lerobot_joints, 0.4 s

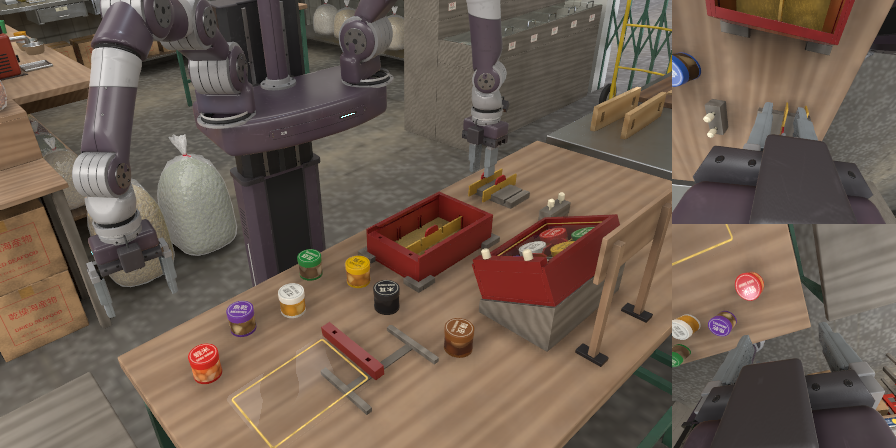R joints 43 43 16 82 0 39 -43, 398 -504 169, 0 0 -100, 0 -100 0, 94. L joints 28 28 31 112 6 9 -116, 333 330 118, 1 -1 -100, -99 -14 -1, 32. Torso joints 840. Base. Camera 1206 -576 731, -74 42 -52, 52 85 -7
{"right_j1.pos": 43.1, "right_j2.pos": 43.0, "right_j3.pos": 16.1, "right_j4.pos": 81.5, "right_j5.pos": 0.1, "right_j6.pos": 39.5, "right_j7.pos": -43.1, "right_grip.pos": 100, "left_j1.pos": 28.2, "left_j2.pos": 28.1, "left_j3.pos": 31.3, "left_j4.pos": 111.6, "left_j5.pos": 5.6, "left_j6.pos": 8.9, "left_j7.pos": -115.6, "left_grip.pos": 34, "t1.pos": 839.9, "forward.pos": 0.0, "left.pos": 0.0, "turn_left.pos": 0.0}

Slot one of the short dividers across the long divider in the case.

{"right_j1.pos": 43.0, "right_j2.pos": 43.1, "right_j3.pos": 16.1, "right_j4.pos": 81.4, "right_j5.pos": 0.0, "right_j6.pos": 39.5, "right_j7.pos": -43.0, "right_grip.pos": 100, "left_j1.pos": 43.4, "left_j2.pos": 33.3, "left_j3.pos": 29.4, "left_j4.pos": 104.7, "left_j5.pos": 1.3, "left_j6.pos": 12.5, "left_j7.pos": -126.6, "left_grip.pos": 34, "t1.pos": 839.9, "forward.pos": 0.0, "left.pos": 0.1, "turn_left.pos": 0.0}
